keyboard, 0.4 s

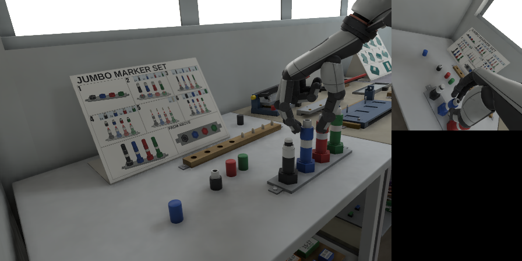R 230 197 559, 1 100 1, -90 1 44, 29, tips 21 41 177, 33 91 178, 9 92 178, -14 57 94, -30 56 84. Base. Camera 1167, -3 32 95, 100 10 0

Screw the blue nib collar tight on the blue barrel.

> f3 w1 q25 x1
